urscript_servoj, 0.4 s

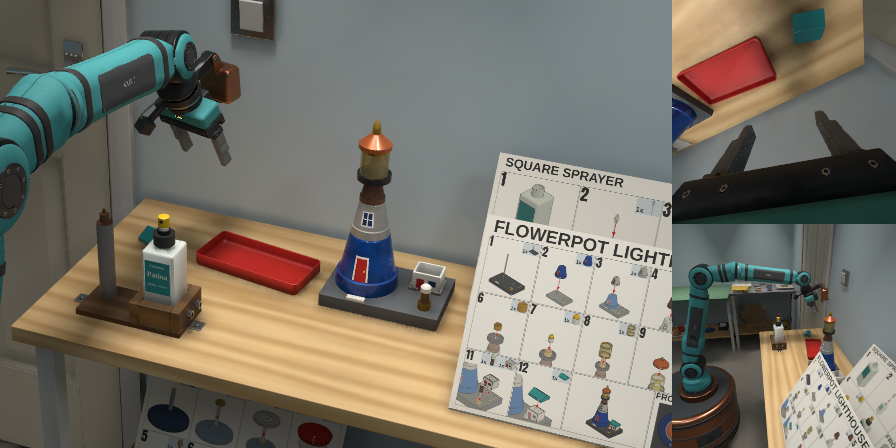R joints -17 11 87 -9 59 21, 833 200 201, 42 -1 -91, 2 100 -1, 80. Camera -545 -969 1069, 73 47 -49, 56 -82 5
servoj([-0.2913, 0.1865, 1.5178, -0.1577, 1.0235, 0.3601])
rq_move(70)

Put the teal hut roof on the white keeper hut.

servoj([-0.4019, 0.1580, 1.7454, -0.3078, 0.8027, 0.6300])
